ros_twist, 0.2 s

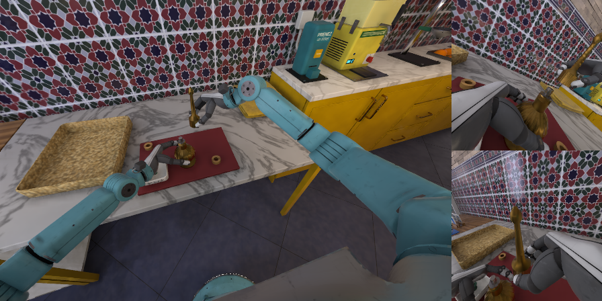R 619 -58 977, -16 69 -71, 98 22 0, 29, tips 16 24 124, 23 68 125, 4 68 125. L 580 12 872, 8 -95 -31, -100 -8 0, 90, tips 15 6 125, 21 -99 126, 4 -101 125. Base. Camera 155 -23 1328, 63 -20 -75, -30 -95 0

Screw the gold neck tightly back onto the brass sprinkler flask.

right_twist: {linear: {x: -0.066, y: 0.112, z: 0.003}, angular: {x: 0.01, y: 0.07, z: 0.06}}
right_gripper: {position: 0.014}
right_thumb: {thumb_x: 0.000, thumb_y: 0.000, thumb_z: 0.000}
right_index: {index_x: 0.000, index_y: 0.000, index_z: 0.000}
right_middle: {middle_x: 0.000, middle_y: 0.000, middle_z: 0.000}
left_twist: {linear: {x: 0.000, y: 0.000, z: 0.000}, angular: {x: 0.00, y: 0.00, z: 0.00}}
left_gripper: {position: 0.069}
left_thumb: {thumb_x: 0.000, thumb_y: -0.032, thumb_z: 0.003}
left_index: {index_x: -0.001, index_y: 0.033, index_z: 0.001}
left_middle: {middle_x: 0.000, middle_y: 0.039, middle_z: 0.000}
cmd_vel: {linear: {x: 0.000, y: 0.000}, angular: {z: 0.00}}
